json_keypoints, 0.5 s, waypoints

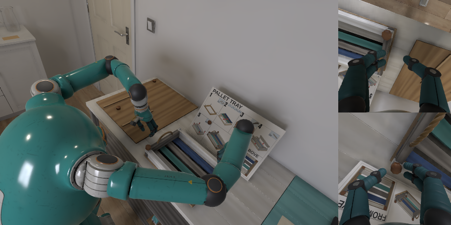R 578 -405 916, 0 -2 -100, -57 82 -1, 37, tips 0 -27 145, 12 27 147, -12 28 146. L 379 -50 963, 15 -12 -98, -23 96 -15, 37, tips 0 28 145, 12 -27 147, -12 -27 146. Base. Camera -51 -575 1683, 55 51 -66, 74 -67 10
{"right": {"points": [578.2, -403.1, 1036.1, 594.4, -428.6, 916.5, 562.0, -381.6, 915.7], "thumb": [0.0, -26.9, 144.8], "index": [11.5, 27.0, 146.6], "middle": [-11.5, 27.5, 146.1]}, "left": {"points": [360.3, -35.9, 1081.0, 372.2, -22.4, 959.0, 385.2, -77.6, 967.6], "thumb": [0.0, 27.7, 145.4], "index": [11.5, -26.8, 146.7], "middle": [-11.5, -26.8, 146.5]}, "base": [0.0, 0.0, 0.000]}

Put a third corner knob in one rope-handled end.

{"right": {"points": [578.1, -403.0, 1065.4, 593.5, -429.7, 945.8, 562.7, -380.4, 945.0], "thumb": [0.0, -28.4, 145.8], "index": [11.5, 27.4, 146.5], "middle": [-11.5, 26.6, 146.1]}, "left": {"points": [389.1, 136.9, 1128.6, 412.7, 141.5, 1007.6, 451.2, 103.1, 1027.4], "thumb": [0.0, 28.1, 145.3], "index": [11.5, -27.5, 146.9], "middle": [-11.5, -27.2, 146.6]}, "base": [0.1, 0.0, 0.000]}
